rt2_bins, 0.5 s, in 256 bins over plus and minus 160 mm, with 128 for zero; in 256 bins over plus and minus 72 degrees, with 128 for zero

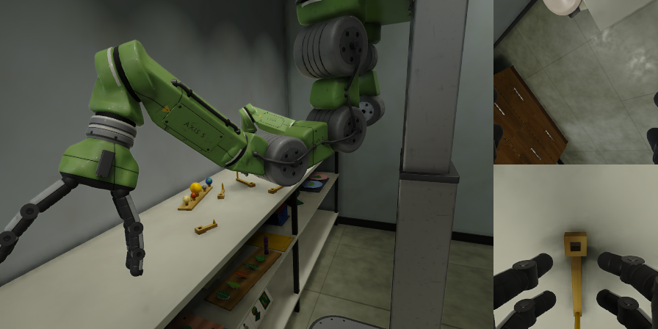R 533 -260 74, 12 -10 -99, 49 87 -3, 37, tips 19 -26 147, 18 26 147, -18 26 147, -18 -26 147. L 292 675 246, 4 49 -87, -54 -72 -44, 126, tips 18 74 147, 18 -74 147, -18 -74 147, -18 74 147. Base. Camera -64 863 437, 46 -85 -25, -89 -46 -7

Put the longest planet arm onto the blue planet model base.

0 135 123 93 137 139 128 180 128 128 128 128 128 128 128 128 128 128 128 128 128 128 128 128 128 128 0 128 128 128 128 128 128 128 128 128 128 128 128 128 128 128
